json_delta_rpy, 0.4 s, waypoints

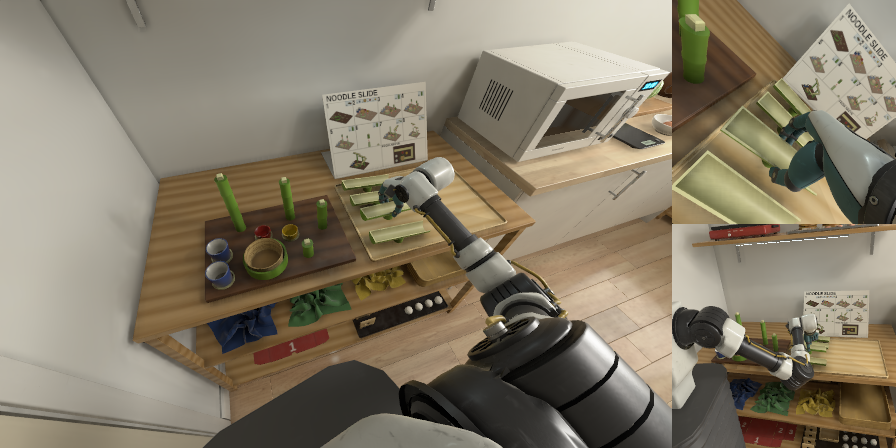R 495 -471 881, 1 -1 -100, 100 -6 1, 38, tips 15 19 124, 24 71 125, 7 71 126, -9 40 58, -21 40 53. Base. Head -29 47. Camera 77 -44 1451, 57 -32 -75, -48 -88 1

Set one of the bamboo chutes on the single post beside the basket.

{"arm": {"position": {"x": -24.6, "y": 22.3, "z": 23.9}, "rotation": {"roll": -0.1, "pitch": 0.0, "yaw": 18.2}, "grip": 0.24, "thumb": {"thumb_x": 0.5, "thumb_y": 11.7, "thumb_z": -1.5}, "index": {"index_x": -0.6, "index_y": -5.3, "index_z": -1.0}, "middle": {"middle_x": -0.3, "middle_y": -6.4, "middle_z": -1.6}, "ring": {"ring_x": -1.0, "ring_y": 1.5, "ring_z": -1.8}, "little": {"little_x": -0.1, "little_y": 1.4, "little_z": -2.6}}, "base": {"forward": 0.0, "left": -0.1, "turn_left": 0.0}}
